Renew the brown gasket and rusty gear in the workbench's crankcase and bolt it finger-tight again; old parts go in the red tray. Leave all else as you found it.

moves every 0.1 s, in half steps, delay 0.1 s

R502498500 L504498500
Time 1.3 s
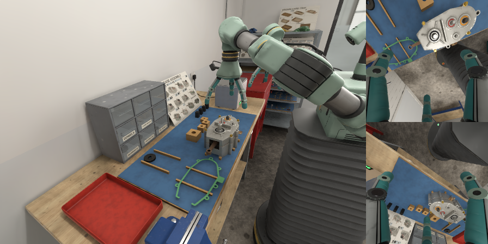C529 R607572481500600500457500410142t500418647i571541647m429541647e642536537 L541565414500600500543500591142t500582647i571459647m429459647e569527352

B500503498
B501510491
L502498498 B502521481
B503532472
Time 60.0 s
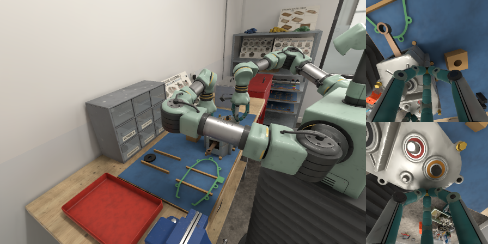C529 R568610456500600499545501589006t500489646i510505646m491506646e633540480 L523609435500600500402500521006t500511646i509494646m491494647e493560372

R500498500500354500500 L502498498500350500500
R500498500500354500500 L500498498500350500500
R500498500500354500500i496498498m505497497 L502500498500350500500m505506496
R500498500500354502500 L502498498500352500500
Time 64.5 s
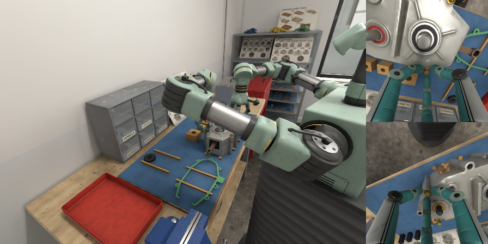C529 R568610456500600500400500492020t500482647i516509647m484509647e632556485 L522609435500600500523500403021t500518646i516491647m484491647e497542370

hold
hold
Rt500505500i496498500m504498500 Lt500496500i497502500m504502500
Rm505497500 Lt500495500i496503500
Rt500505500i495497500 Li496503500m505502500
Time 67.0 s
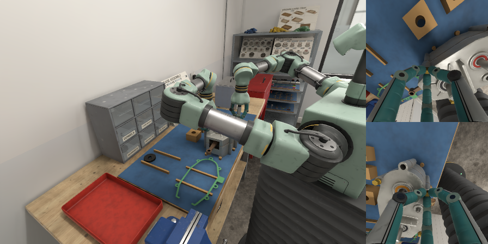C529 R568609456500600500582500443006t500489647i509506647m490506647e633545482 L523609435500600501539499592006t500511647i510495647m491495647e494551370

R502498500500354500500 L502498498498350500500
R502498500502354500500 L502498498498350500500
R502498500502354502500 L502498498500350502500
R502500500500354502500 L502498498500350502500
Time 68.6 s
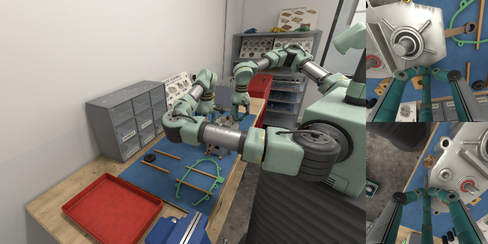C529 R568609456499600499409500541006t500488647i510505647m491505646e633537479 L523609435500600500487500401006t500510646i510494647m491494647e493572375

R502500498500484500500
hold
R502500500500500500500
hold
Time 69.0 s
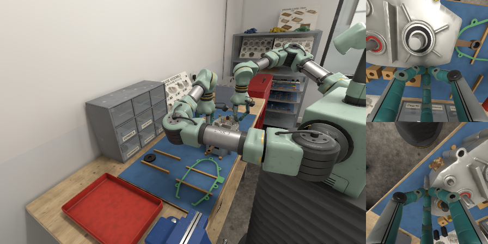C529 R568609456500600500402500519006t500489647i510505647m491505647e633537479 L523609435500600500510500401006t500510646i510494647m491494647e493573375

Rt500504498i495498497m503498498 L502498498500502500500t500497499i495503497m504504498
R502500500500510500500t500501499i498499499m501499499 L502498500500508500500t500499499i498501499m501501499
R502500500500524500500t500499500i501500500m499500500 L502498500500522500500t500501500i501500500m499500500
R502498500500562500500t500498500i502501500m498501500 L502498498500562500500t500502500i502499500m498499500
R502498498500602500500t500497500i503502500m497502500 L502498498500604500500t500503500i503498500m497498500
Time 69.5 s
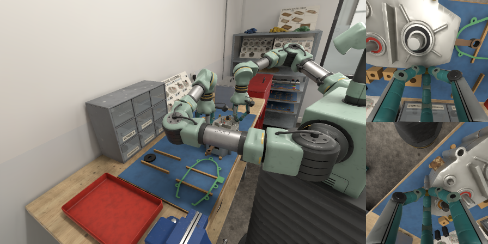C529 R568610456500600500403500523007t500488647i511505647m491506646e633537479 L523609435500600500506500400008t500511647i511494647m490493647e493573375

R502498498500632500500t500496500i503503500m496502500 L502498498500634500500t500504500i504498500m496497500
R502498498500642500500t500494500i504503500m494503500 L502496500500644500500t500505500i505497500m495497500
R502498498500644500500t500496500 L502496498500646500500t500504500i503498500m496499500
R502498498500644500500i502502500 L502496498500648500500
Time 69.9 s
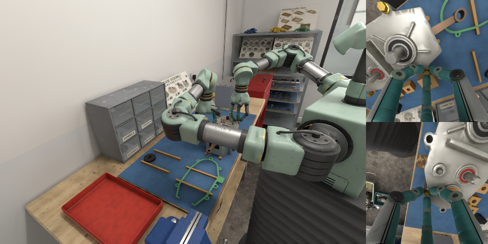C529 R568610456500600500438500578016t500483647i515508647m487508646e633538480 L523609435500600500442500419017t500516647i514492647m486491647e493568374

R502498498500644500500 L502496498500648500500
R502498498500644500500t500501500i500501500 L502498498500648500500
R502498498500644500500 L502498498500646500500e502476496
R504498498500644500500 L502498498500646500500
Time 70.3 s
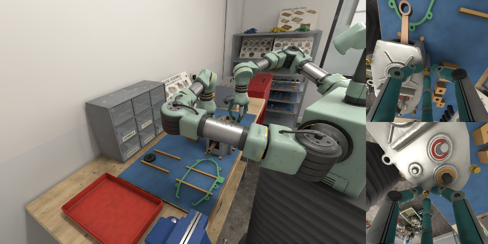C529 R568610456500600500518500598021t500481647i516509647m484509646e633539480 L523609435500600500400500492021t500518647i516491647m484491647e493561373

R504498498500644500500 L502496498502648500500
R502498498500644500500 L502496500502648500500
R502498498500644500500 L502496500500648500500
R502498498498644500500t500499500 L502498498500646500500
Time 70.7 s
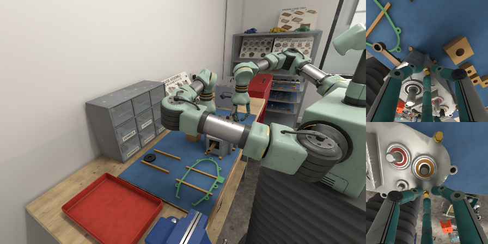C529 R568610456500600500591500542021t500482647i516510647m484509646e633542481 L523609435500600500438500579021t500518647i516491647m484491647e493555371

R502498498500644500500 L502498498500648500500
R502498498500644500500 L502498498500648500500
R502498498500644498500 L502496498500648500500
R502498498500644500500 L502496498500648500500
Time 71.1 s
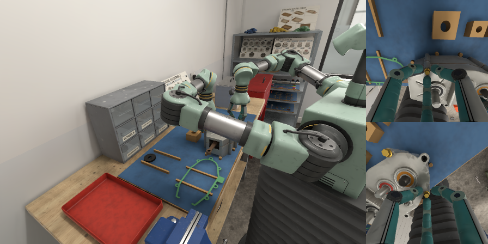C529 R568610456500600500595500469021t500481647i516510647m484509646e633544482 L523609435500600500510500600021t500518647i516491647m484491647e494552371

R502498500500644500500 L502496498500646500500
R502498498500644500500 L502498498500646500500
R502498498500644500500 L502498498502648500500
R502498498498644500500e496516504 L502498498500648500500
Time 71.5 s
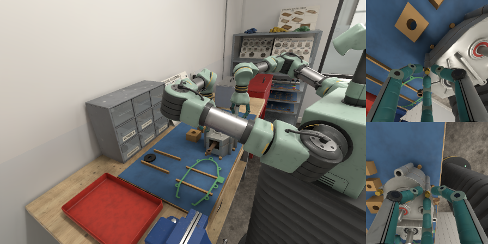C529 R568610456500600500540500408021t500481647i516510647m484509646e633547483 L523609435500600500582500557021t500518647i516491647m484491647e495548370

R502498498500644500500 L502498498500648500500
R502498498500644500500 L502496498500648500500
R502498498500644498500 L502498498500648500500
R502498498498644500500 L502496500500648500500
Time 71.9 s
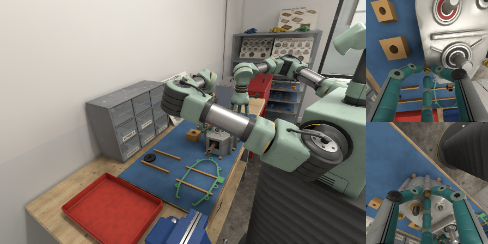C529 R568610456500600500457500410021t500481647i516510647m484509646e633550484 L523609435500600500596500473021t500518647i516491647m484491647e496545370

R502498498498644500500 L502498498500646500500
R502498498500638500500 L502496500500640500500
R502498500500598500500 L502498498500600500500
hold
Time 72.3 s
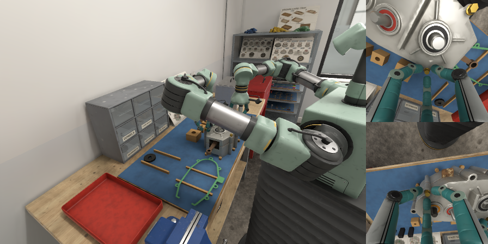C529 R568610456500600500402500481021t500481647i516510647m484509646e632555485 L523609435500600500534500406021t500518647i516491647m484491647e497542370

L502498498
R502498498500502500500
hold
hold
Rt500505500i496498500m503498500 Lt500496500i495503499m504502500
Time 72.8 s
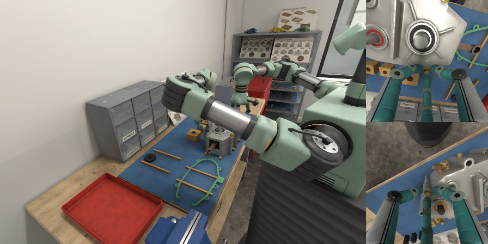C529 R568610456500600499400500495021t500481647i516510647m484509646e632556485 L523609435500600500521500402021t500518647i516491647m484491647e497542370

Ri496497500m504498500 Lt500495500m505503500
Rt500506500i496497500m504498500 Lt500495500i495503500
Rt500506500i495497500m504498500 Lt500495500i496503500m505503500
Rt500506500i495497500m504498500 Lt500495500i496503500m505503500
